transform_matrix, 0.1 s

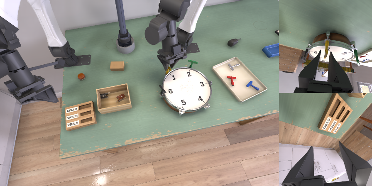R 329 -302 119, 48 2 -87, 57 75 34, 75. L 238 182 100, 50 16 -85, -30 95 0, 26. Camera 596 39 612, -44 1 -90, 11 99 -4
right matrix: -0.661 0.574 0.484 0.329 0.665 0.746 0.024 -0.302 -0.348 0.338 -0.875 0.119; gripper: 0.075
left matrix: -0.809 -0.302 0.504 0.238 -0.255 0.953 0.162 0.182 -0.530 0.002 -0.848 0.100; gripper: 0.026

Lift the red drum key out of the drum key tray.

right matrix: -0.681 0.554 0.479 0.331 0.642 0.766 0.026 -0.299 -0.353 0.325 -0.878 0.120
left matrix: -0.821 -0.294 0.489 0.234 -0.239 0.955 0.174 0.186 -0.518 0.026 -0.855 0.102; gripper: 0.025
